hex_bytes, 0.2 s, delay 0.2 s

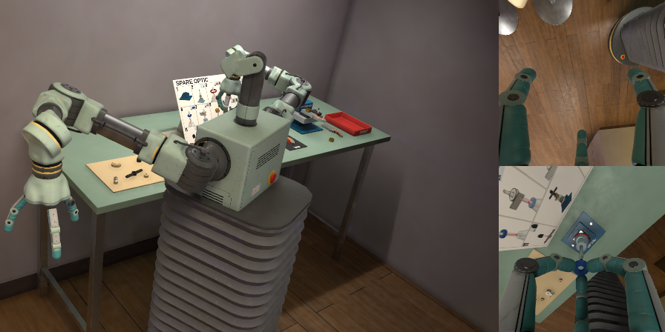R 48 797 2053, 0 100 0, 77 0 -64, 19, tips 0 -19 133, 14 8 133, -15 8 132. L -327 730 980, 0 100 0, 47 0 88, 142, tips 0 82 147, 71 -41 147, -71 -41 147. Base. Camera 987, 8 45 89, 98 -18 0

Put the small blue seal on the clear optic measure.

7FE80D87B800800800F89800800800800800800800800800800800800800800800000800800800800800800800800800800800800
